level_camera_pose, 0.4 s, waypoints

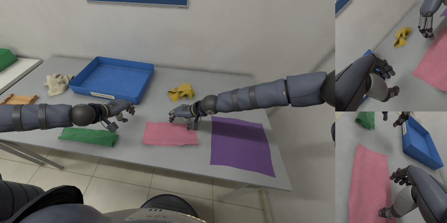R 61 568 362, 0 100 0, -86 0 52, 77, tips 15 1 125, 21 93 126, 4 93 126, -13 93 122, -27 93 108. L -183 517 375, 12 97 19, -52 23 -83, 26, tips 15 -26 124, 21 -68 125, 4 -68 125, -13 -68 122, -28 -70 109. Base. Head 10 52. Camera 642, 0 79 61, 100 0 0
R515642341500600500414500552077t500500500i500500500m500500500r500500500l500500500 L454629344512597519448523417026t500500500i500500500m500500500r500500500l500500500 B500500500 E500500

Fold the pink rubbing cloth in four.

R508645339499600500404499530091t500493500i500507500m501507500r500507500l499507497 L449629340517596524445530422028t500501500i500499500m500499500r500499500 B500500499
